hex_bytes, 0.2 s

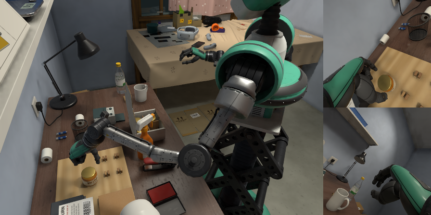R 130 555 1261, -82 57 8, -57 -82 5, 13, tips 15 33 124, 24 61 125, 7 61 125, -10 40 66, -22 39 59. L -292 690 594, 8 100 3, 99 -7 -10, 46, tips 15 -5 125, 15 -88 126, 6 -44 74, -9 -40 66, -21 -39 59. Base. Camera 821, 0 58 81, 100 0 0

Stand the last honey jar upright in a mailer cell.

800800800800800800DC58008008008008008008008008008008008008008008007E17EE86281481280C845800800800800800800800800800800800800800800800800800800
